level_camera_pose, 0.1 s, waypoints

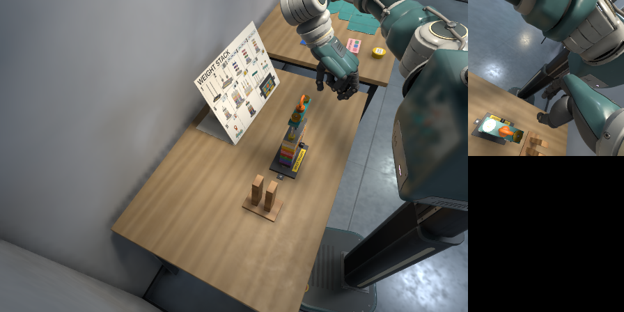R 225 471 520, 0 100 0, 87 0 -48, 35, tips 13 20 125, 21 67 126, 4 73 126, -9 40 63, -21 38 54. Base. Camera 868, -3 82 57, 100 4 0
R556618380500600500587500452035t500500500i500500500m500500500r500500500l500500500 B500500500

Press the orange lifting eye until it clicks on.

R557617380501600500587499451035t500499500i500502500
